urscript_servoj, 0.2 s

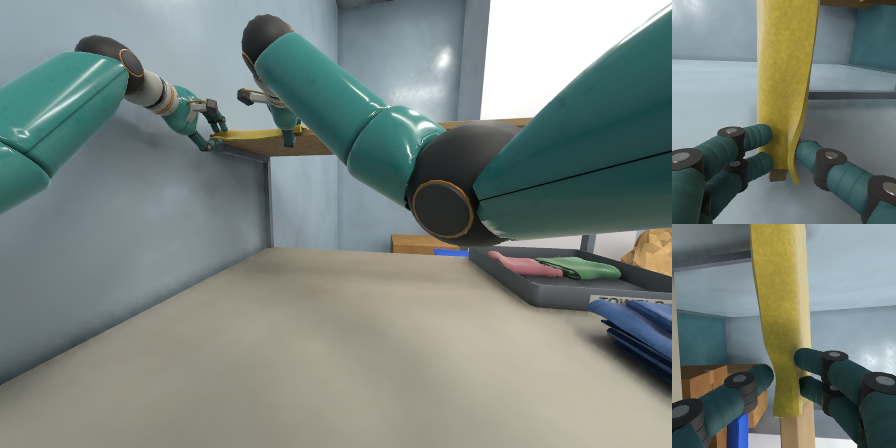R joints 91 0 -14 72 -25 -69 41, 756 37 374, 99 -2 -17, 17 -5 98, 15, tips 0 -16 145, 12 15 147, -12 17 147. L joints 79 25 10 78 26 -57 -7, 808 225 373, 96 -23 -17, -16 6 -99, 17, tips 0 18 145, 12 -16 147, -12 -15 147. Torso joints 422. Base. Head -6 9. Camera 194 -9 234, 98 -10 -15, -10 -99 0
servoj([1.5925, 0.0064, -0.2443, 1.2512, -0.4319, -1.2070, 0.7216]) # right
rq_move(224) # right
set_thumb([0.000, -0.016, 0.145]) # right
set_index([0.012, 0.015, 0.147]) # right
set_middle([-0.012, 0.017, 0.147]) # right
servoj([1.3858, 0.4424, 0.1817, 1.3560, 0.4463, -1.0014, -0.1258]) # left
rq_move(222) # left
set_thumb([0.000, 0.018, 0.145]) # left
set_index([0.012, -0.016, 0.147]) # left
set_middle([-0.012, -0.015, 0.147]) # left
set_torso([0.422])
set_base([0.000, 0.000, 0.0000])
set_head([-0.1011, 0.1500])

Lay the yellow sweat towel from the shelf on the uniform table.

servoj([1.5982, 0.0067, -0.2418, 1.2485, -0.4298, -1.2097, 0.7194]) # right
rq_move(255) # right
set_thumb([0.000, -0.011, 0.145]) # right
set_index([0.012, 0.010, 0.147]) # right
set_middle([-0.012, 0.010, 0.146]) # right
servoj([1.3902, 0.4437, 0.1814, 1.3542, 0.4461, -1.0040, -0.1246]) # left
rq_move(238) # left
set_thumb([0.000, 0.014, 0.145]) # left
set_index([0.012, -0.011, 0.147]) # left
set_middle([-0.012, -0.009, 0.146]) # left
set_base([0.000, 0.000, -0.0001])
